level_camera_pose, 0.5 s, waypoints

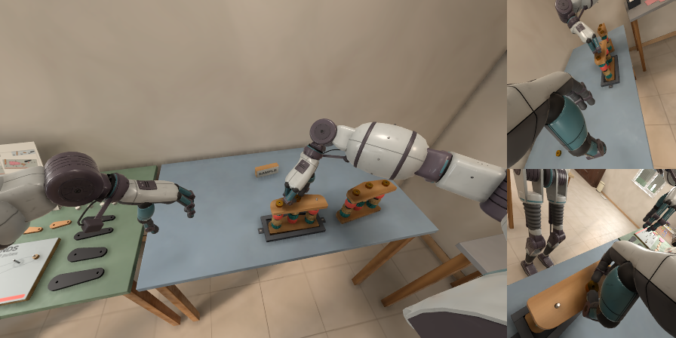R 155 586 447, 2 100 0, -78 1 -62, 7, tips 24 38 132, 26 78 134, 9 54 87. L -233 500 310, 1 100 0, -81 0 -59, 79, tips 22 -8 153, 34 -107 155, 9 -108 155. Camera 1528, 0 70 72, 100 0 0
R539647362502600500422501438007t500500500i500500500m500500500 L442625327501600500419500441079t500500500i500500500m500500500

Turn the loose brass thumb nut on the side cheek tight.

R540647362500600500403500523000t502505499i501495498m500500493 L442625327500600500419500441079
